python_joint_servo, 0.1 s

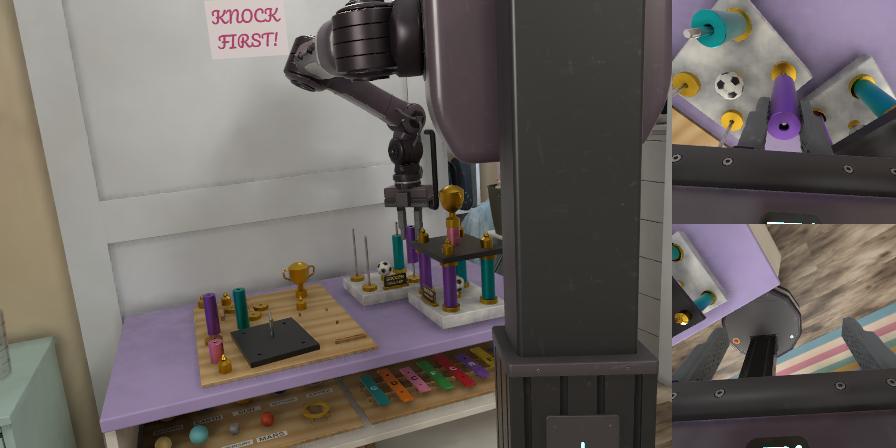R joints 120 46 -112 122 -79 17 163, 407 -177 335, 0 0 -100, 0 -100 0, 110. L joints 93 29 -119 81 -63 7 -61, 536 179 149, 0 0 -100, -39 -92 0, 27. Torso joints 817. Base. Camera -740 181 459, 97 14 -21, 12 -99 -9
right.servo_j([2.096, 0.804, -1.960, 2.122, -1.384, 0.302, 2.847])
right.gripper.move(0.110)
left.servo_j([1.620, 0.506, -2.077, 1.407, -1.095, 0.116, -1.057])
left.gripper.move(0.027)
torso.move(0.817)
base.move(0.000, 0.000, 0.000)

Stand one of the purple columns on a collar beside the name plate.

right.servo_j([2.097, 0.805, -1.959, 2.124, -1.384, 0.302, 2.849])
left.servo_j([1.569, 0.487, -2.090, 1.364, -1.054, 0.097, -1.072])
left.gripper.move(0.019)
